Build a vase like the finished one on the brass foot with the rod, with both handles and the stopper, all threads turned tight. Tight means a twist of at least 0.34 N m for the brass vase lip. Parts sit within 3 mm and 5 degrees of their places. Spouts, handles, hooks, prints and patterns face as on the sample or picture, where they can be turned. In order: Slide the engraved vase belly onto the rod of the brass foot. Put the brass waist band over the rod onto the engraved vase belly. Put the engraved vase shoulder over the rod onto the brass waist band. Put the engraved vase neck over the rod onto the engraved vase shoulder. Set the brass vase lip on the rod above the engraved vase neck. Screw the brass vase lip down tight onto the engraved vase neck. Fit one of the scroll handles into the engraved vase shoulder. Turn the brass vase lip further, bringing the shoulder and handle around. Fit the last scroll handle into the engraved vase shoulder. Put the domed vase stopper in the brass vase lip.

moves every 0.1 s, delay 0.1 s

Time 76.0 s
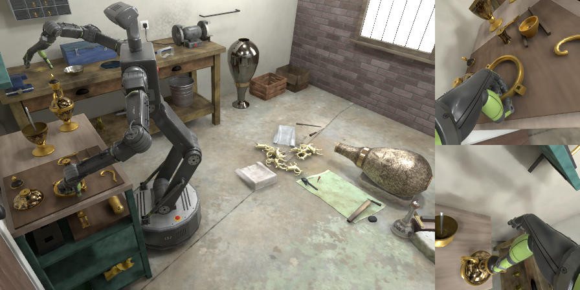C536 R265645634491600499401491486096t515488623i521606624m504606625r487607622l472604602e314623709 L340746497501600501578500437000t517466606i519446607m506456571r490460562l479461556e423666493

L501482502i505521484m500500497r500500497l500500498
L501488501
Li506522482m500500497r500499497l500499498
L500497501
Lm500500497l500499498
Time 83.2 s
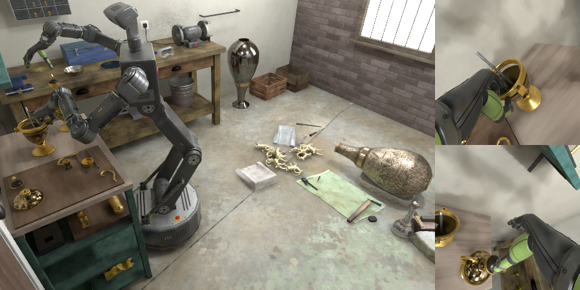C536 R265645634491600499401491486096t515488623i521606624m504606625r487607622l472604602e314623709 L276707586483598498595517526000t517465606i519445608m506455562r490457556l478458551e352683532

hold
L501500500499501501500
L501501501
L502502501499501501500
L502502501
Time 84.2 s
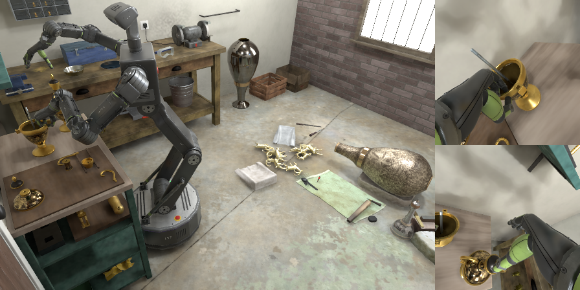C536 R265645634491600499401491486096t515488623i521606624m504606625r487607622l472604602e314623709 L276710587482598497595518524000t517465606i519445608m506455562r490457556l478458551e353684532

L501502500
hold
hold
hold
L502499499500500500500t504487493i503512492
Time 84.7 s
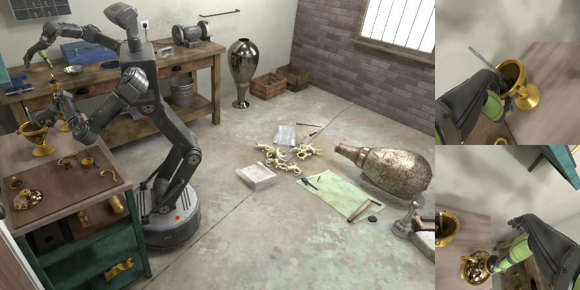C536 R265645634491600499401491486096t515488623i521606624m504606625r487607622l472604602e314623709 L275712587482598497595518524000t517465606i519445608m506455562r490457556l478458551e353685532

Lt499500500i500501500
Lt500502500i500498500
L501498500t500504500i500497499
Lt500510500i499489498m500501503r500501502l500501501
Lt501510501i499489498m500502507r500503503l501503503
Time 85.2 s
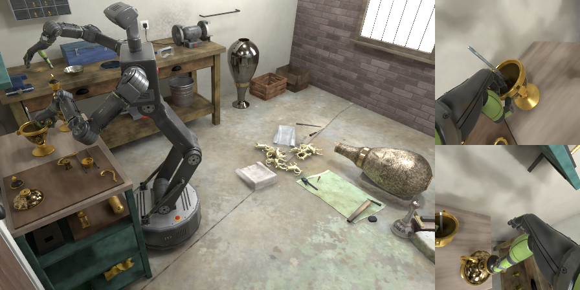C536 R265645634491600499401491486096t515488623i521606624m504606625r487607622l472604602e314623709 L276712587482598497595518524004t517468607i518442609m506455562r490457556l478458551e353685532

Lt500503500i499493500m500502507r500502506l500502504
Lt501498499i500499500m500501507r500501504l501502506
L501496499t500496499m500500505
L501490499r500500502l501500504
L501484500i500501500m500500502r500500502l500500502
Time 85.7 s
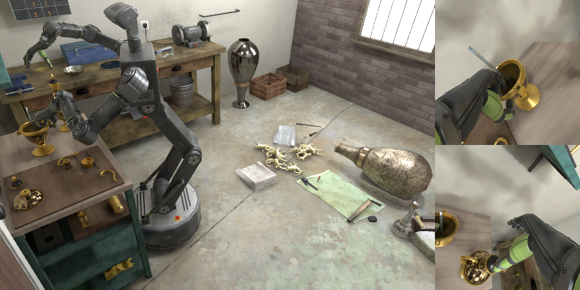C536 R265645634491600499401491486096t515488623i521606624m504606625r487607622l472604602e314623709 L276711587482598497595518524013t518473606i517433608m506457572r490459561l479461557e353685532

L502483500m500500501r500500502l500500502
L502486500r500500502
L501493499r500500502e497494499
Lr500500502
L501499499
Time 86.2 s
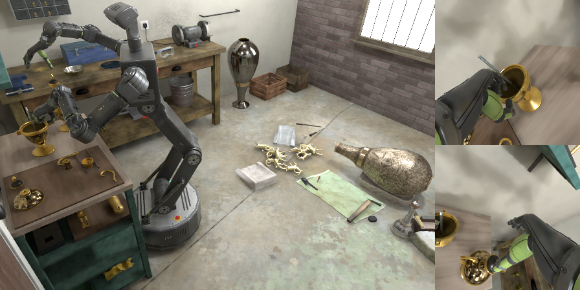C536 R265645634491600499401491486096t515488623i521606624m504606625r487607622l472604602e314623709 L276705587482598497595518524011t517472606i518434608m506457574r490460565l479461559e351682532

hold
L505496499
L512492498
L515490487500501499500
L513492469500502498500
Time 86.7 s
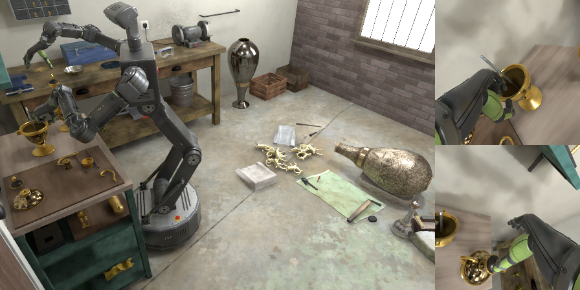C536 R265645634491600499401491486096t515488623i521606624m504606625r487607622l472604602e314623709 L278704586482598497595518524011t517472606i518434608m506457574r490460566l479461560e352681531

L509496466
L505498481
hold
hold
hold
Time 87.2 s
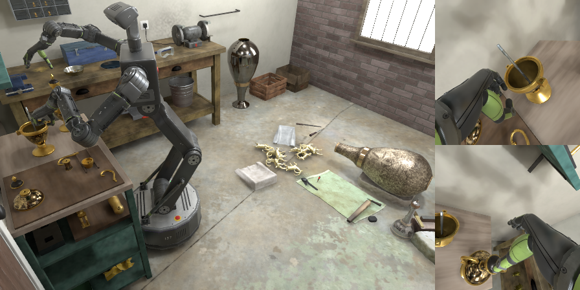C536 R265645634491600499401491486096t515488623i521606624m504606625r487607622l472604602e314623709 L281702576484599498596516522011t517472606i518434608m506457574r490460566l479461560e357680522

L501499500
hold
Lt500503505i499496506m500500505
Lt501513514i499484515m499496521
Lt501527517i501470516m498475542
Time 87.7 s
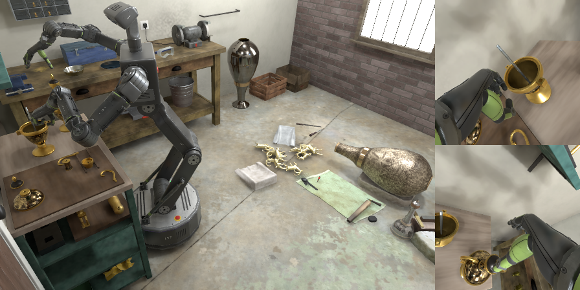C536 R265645634491600499401491486096t515488623i521606624m504606625r487607622l472604602e314623709 L281702576484599498596516522012t517472607i517433609m506457575r490460566l479461560e357680522

Lt500532512i504468509m500451544
Lt499527503i505478501m501443528
Lt497515499i506490499m502463509
Lm501480501
hold
